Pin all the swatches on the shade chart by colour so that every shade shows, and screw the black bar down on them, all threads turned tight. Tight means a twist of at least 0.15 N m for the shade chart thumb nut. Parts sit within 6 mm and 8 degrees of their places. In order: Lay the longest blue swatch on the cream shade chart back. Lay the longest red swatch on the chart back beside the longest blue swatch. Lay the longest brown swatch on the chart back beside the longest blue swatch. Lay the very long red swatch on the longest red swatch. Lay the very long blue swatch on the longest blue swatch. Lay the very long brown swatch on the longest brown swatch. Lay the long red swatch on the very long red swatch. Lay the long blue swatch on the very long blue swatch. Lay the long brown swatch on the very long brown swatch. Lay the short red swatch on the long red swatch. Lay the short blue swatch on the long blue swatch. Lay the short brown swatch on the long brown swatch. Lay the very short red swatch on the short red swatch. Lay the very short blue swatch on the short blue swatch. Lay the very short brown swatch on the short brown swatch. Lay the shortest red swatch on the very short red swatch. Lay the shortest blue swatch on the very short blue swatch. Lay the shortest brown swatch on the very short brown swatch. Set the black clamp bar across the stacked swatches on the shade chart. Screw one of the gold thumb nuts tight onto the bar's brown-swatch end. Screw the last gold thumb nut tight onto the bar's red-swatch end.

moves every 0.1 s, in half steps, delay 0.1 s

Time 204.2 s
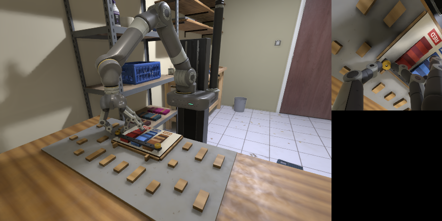C520 R443585414500600500600500508021t500476676i530614666m500521678r470613666e495460476

R500500500498606499500i500493504m500488496r500492505
R500500500498608499500i500492504r500492505
R500500500500608500500i500493504r500492504
R498500499500608500500i500493503r500494503
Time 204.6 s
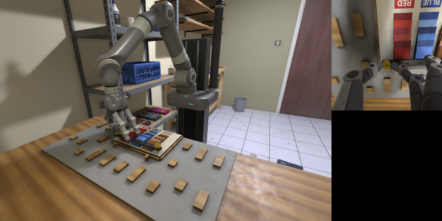C520 R443585414500600500574500433021t500476676i530604672m500520678r470603672e499459473

R498500499500608500500i500494503r500496502e523504478
R500500500500608500500r500496502
R500500500500608500500
R498500499500610500500
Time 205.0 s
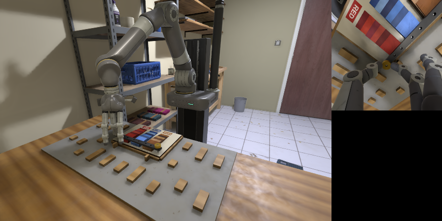C520 R443585413500600500500500400021t500476676i530596676m500521678r470597676e503460468

R498500499500610500500
R500500500500608500500
R499500502500608500500
R499500502499608502500e527508475
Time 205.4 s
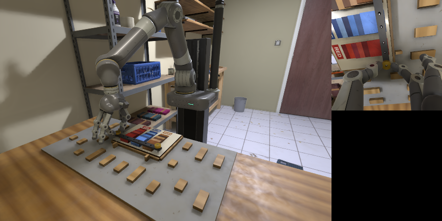C520 R442585413500600500426500433021t500476676i530596676m500521678r470595676e508461463

R499500502499608502500
R499500502500608500500
R499500502500608500500
R502500501500608500500
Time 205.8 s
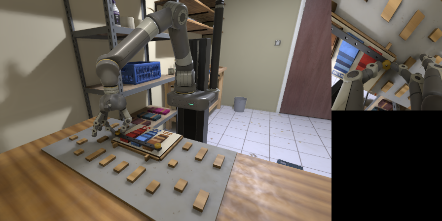C520 R442585414500600500400500510021t500476676i530595676m500521678r470595677e513463458

R502500501499608502500
R502502501500608500500e536522464
R502500501500608500500
R502500501500608500500
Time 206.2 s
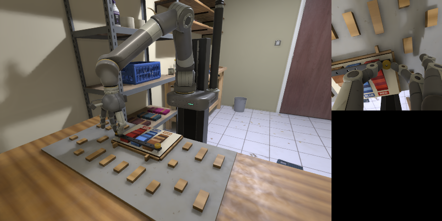C520 R442585414500600500441500580021t500476676i530595676m500521678r470595677e520467451

R502500501500608500500
R502502501500598500500t500505498i500499500m500491497
R500500500500558500500t500502499i500499500m500497499
R500500500500518500500t500499500i500501500m500501500
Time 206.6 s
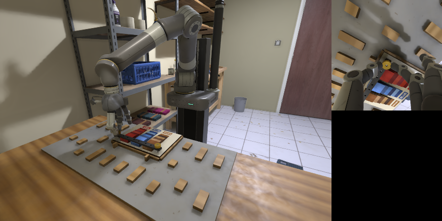C520 R442585414500600500516500599021t500476676i530595676m500521678r470595677e527473443

Rt500498500i500501500m500502500
Rt500497500m500503500
Rt500496500m500504500
hold
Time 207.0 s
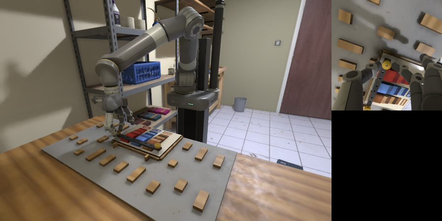C520 R443585414500600500524500597027t500474676i530596676m500524678r470595677e528474442

Ri500513493r500514493
R500500500500490500500i500517490r500517491
R500500500502450501500i500516490r500517490
R500500500502410501500i500515489r500513491
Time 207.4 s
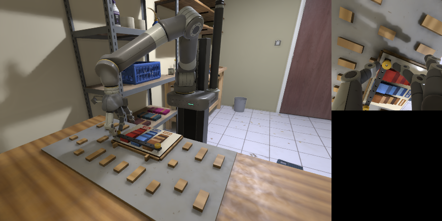C520 R443585414500600500516500599032t500471676i530608669m500526679r470608670e527474443

R497498501500394500500i500513490r500511491
R497498501500390500500i500510492r500510491
R500500500500390500500r500507494
R500500500500392500500i500503498r500505496
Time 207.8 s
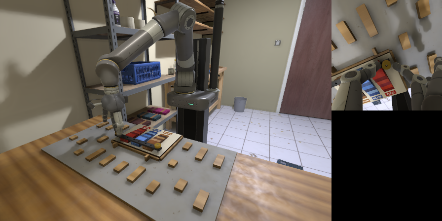C520 R442585414499600500440499580032t500471676i530623659m500526679r470621660e521468450

R500500500501392498500
R500498500501392498500
R499500497500392500500
R498500499500392500500
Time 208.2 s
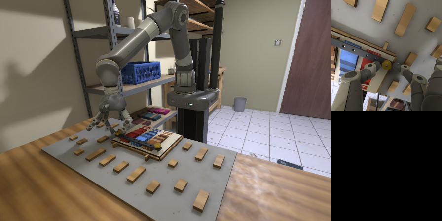C520 R442585414500600500400500509032t500471676i530625657m500526679r470625657e514464458

R500500500500392500500e479492521
R500498500500392500500
R503500499500392500500
R500500500501392498500
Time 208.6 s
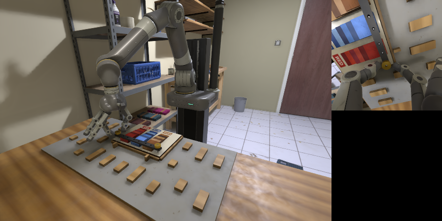C520 R442585413499600500426500432032t500471676i530625657m500526679r470625657e508461463

R500500500501392498500
R500500500500394500500
R502500501500392500500
R502500501500392500500
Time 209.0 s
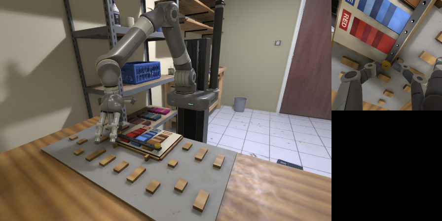C520 R443585413500600500500500400032t500471676i530625657m500526679r470625657e503460468

R500500500500392500500
R500498500500392500500
R500498500500392500500
R499500502500392500500e486500511
